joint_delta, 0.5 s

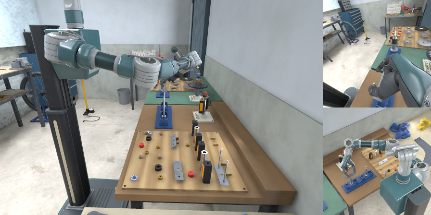R joints 76 7 -79 65 127 -87 -25, 434 149 177, -68 -10 -72, -12 99 -2, 29, tips 16 16 124, 15 74 124, 6 45 62, -10 43 55, -22 41 51. Torso joints 727. Base. Camera 498 -869 440, -6 92 -38, 100 7 1

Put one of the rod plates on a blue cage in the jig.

R483498479486496514471485t501519498i501488498m500500500r500500500l500500500 T501 B500500500
